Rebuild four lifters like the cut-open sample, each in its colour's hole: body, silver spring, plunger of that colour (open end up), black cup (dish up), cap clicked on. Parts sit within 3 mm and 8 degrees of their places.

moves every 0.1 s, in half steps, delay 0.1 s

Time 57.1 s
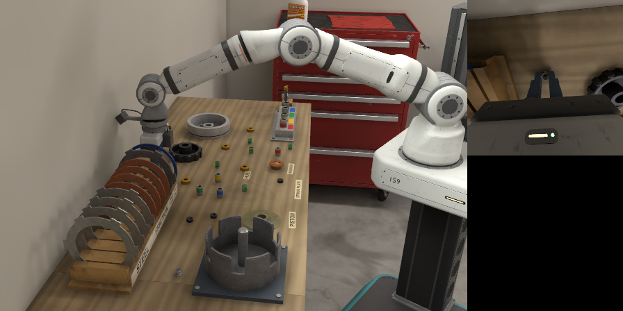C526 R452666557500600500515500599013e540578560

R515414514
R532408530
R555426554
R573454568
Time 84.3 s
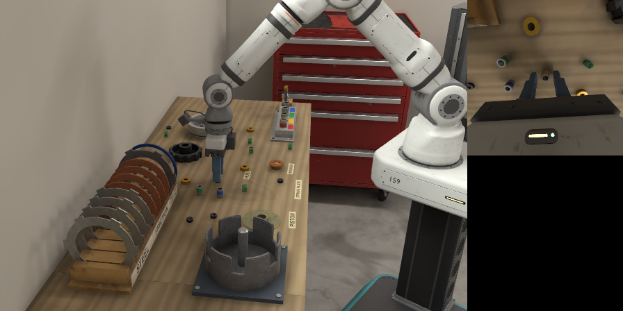C526 R492665550500600500514500599028e562545556

hold
hold
hold
R500484500
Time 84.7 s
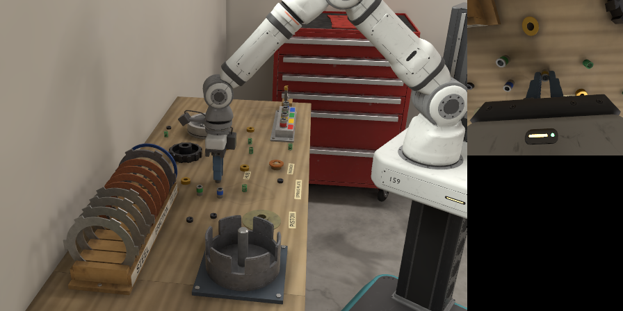C526 R492665550500600500514500599015e562545556

R500460500
R504432507
R514412520
R527414542
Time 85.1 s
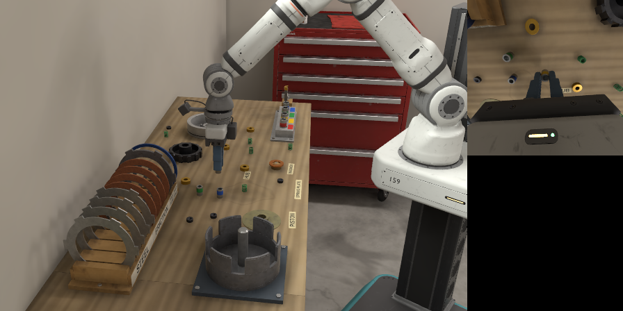C526 R493656551500600500514500599015e565541556

R542436568
R552464588
R556484595
R559496595
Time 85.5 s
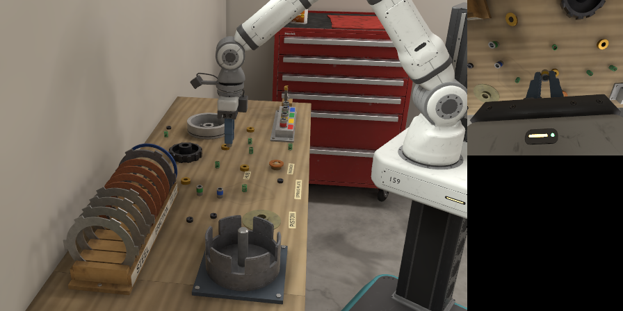C526 R501644565499600500514500599015e576532562

R560500597
R559500600
R559500600
R560500597
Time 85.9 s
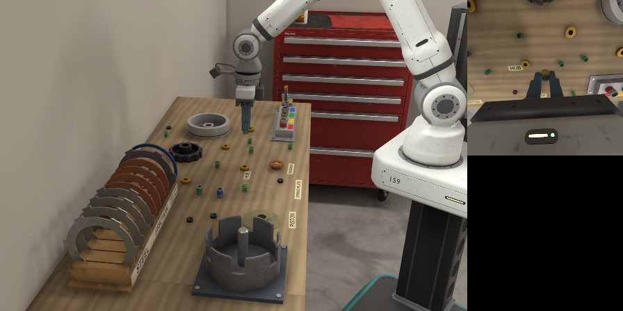C526 R513644585500600500514500599015e584528570

R559500595
R560498597
R558500598
R558500598
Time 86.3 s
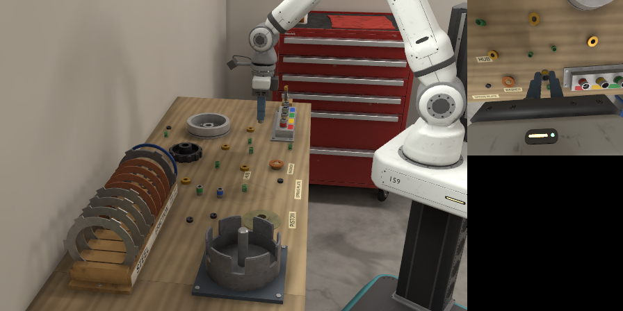C526 R524644604500600500514501599015e590526578

R558500598
R558498598
R560500597
R555500589
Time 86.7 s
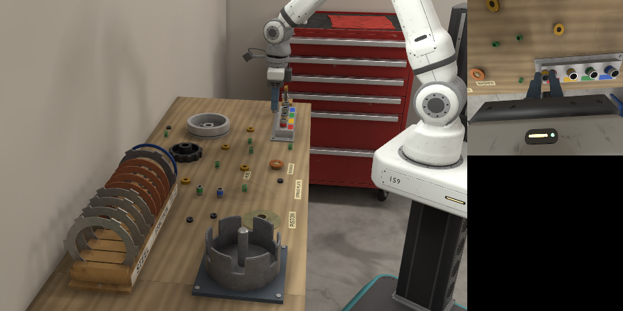C526 R536644624499600499514501599015e595525585

R545500573
R529500550
R513500525
hold
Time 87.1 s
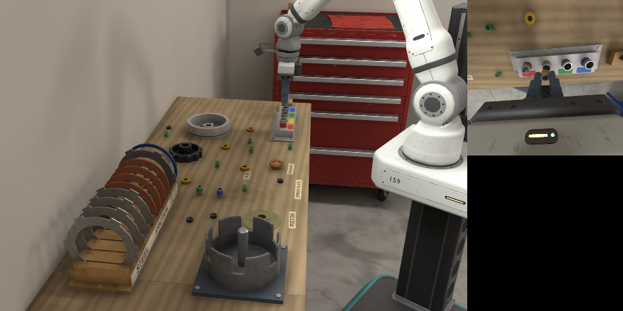C526 R544644637500600499514501599015e598525591

hold
hold
R501512497
R501526497
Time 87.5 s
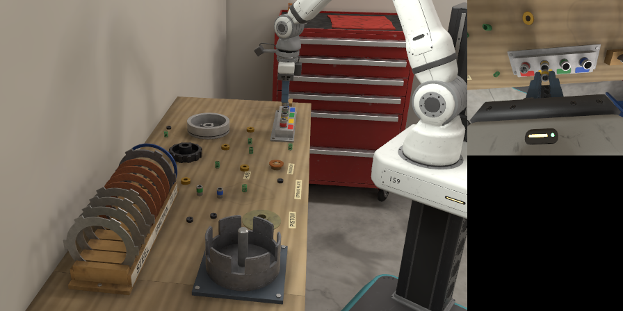C526 R544644637500600500514500599015e598526592

R502530499
R500526500
R500518500
R500516500
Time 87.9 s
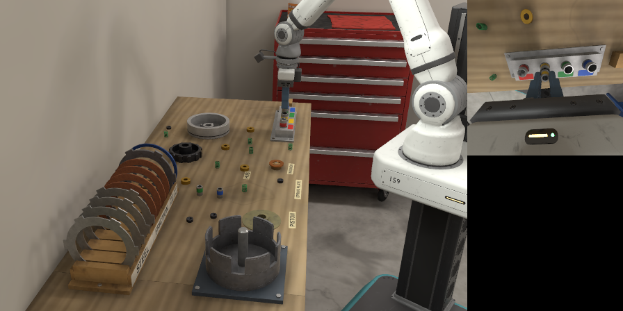C526 R544650637500600500514500599015e596527593

R500518500
R500522500
R500516500
hold
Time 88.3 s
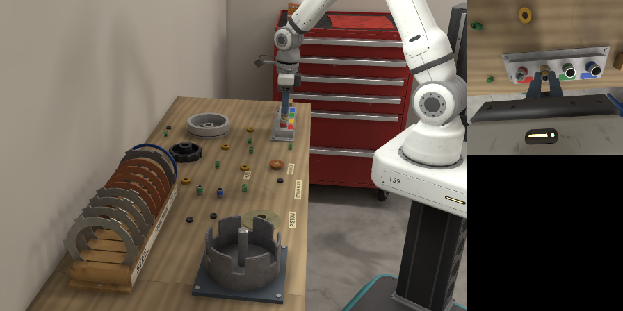C526 R544654637500600500514500599015e594528595

hold
hold
hold
R500500500500500500516
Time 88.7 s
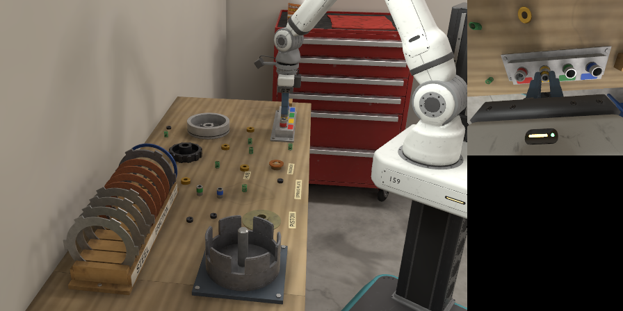C526 R544654637500600500514500599015e594529595

hold
hold
hold
hold
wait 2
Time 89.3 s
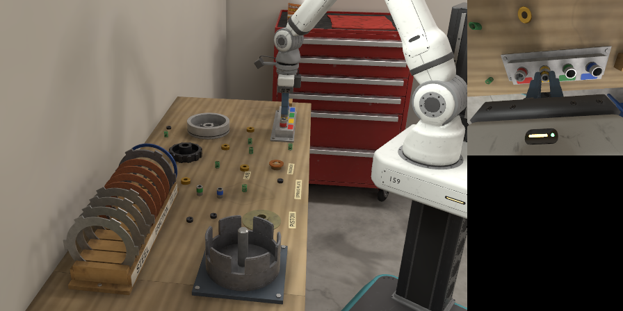C526 R544654637500600500514500599017e594529595

hold
hold
hold
R499488494
R493470483
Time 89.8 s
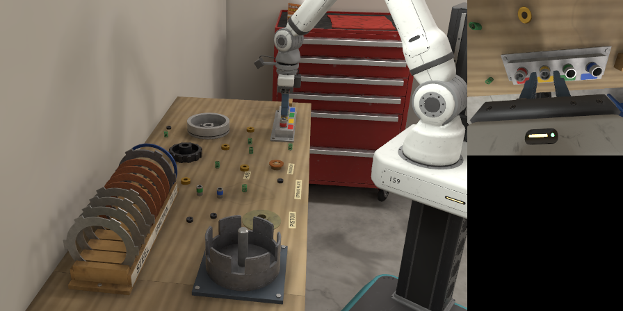C526 R544654637500600500514500599031e594529595

R481462460
R466472430
R454486406
R451494397
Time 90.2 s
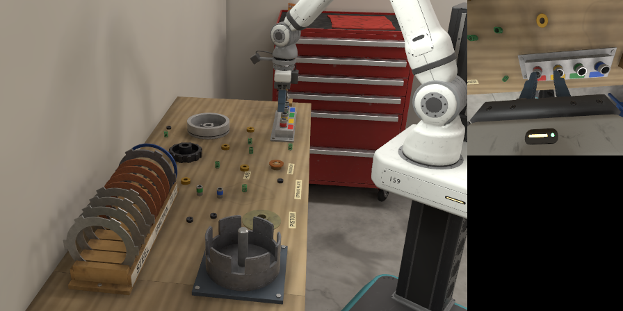C526 R539648627500600500514500599031e595526590

R451498397
R452500398
R451500397
R451500397
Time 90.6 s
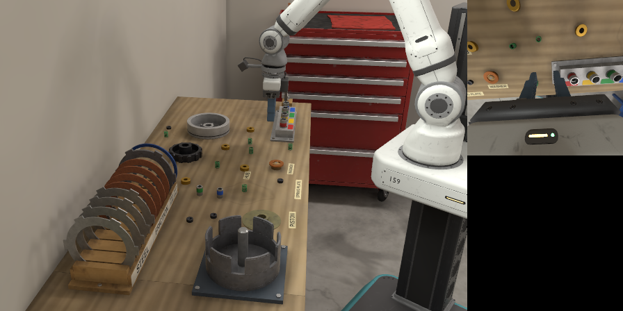C526 R530648607500600500514499599031e592525581

R451500397
R452500398
R452500398
R450500399
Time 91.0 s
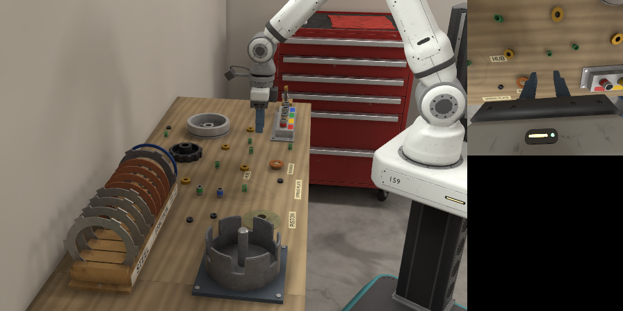C526 R520648586500600501514499599031e588526573

R449500398
R449500398
R452500398
R452500398
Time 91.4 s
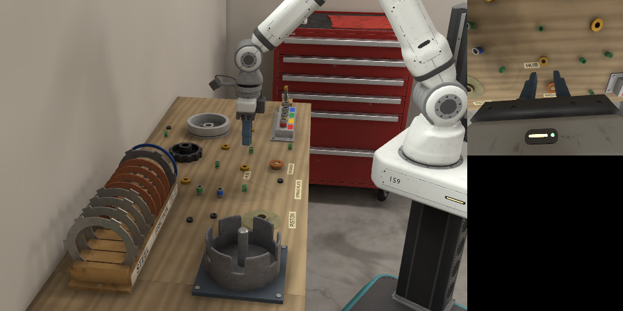C526 R510648566500600501514499599031e582529565

R452500398
R452500398
R453508400
R454522402
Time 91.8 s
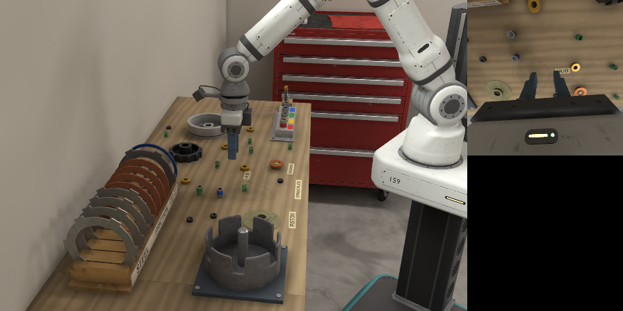C526 R501648545500600501514499599031e576533556

R461540418
R474552448
R489544477
R496524493
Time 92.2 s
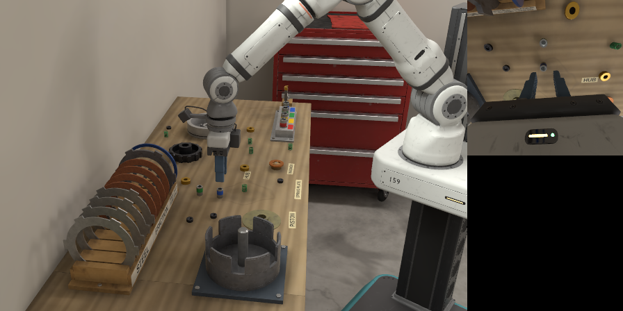C526 R494656531500600501514499599031e568541548

hold
hold
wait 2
R501518502
R499534503
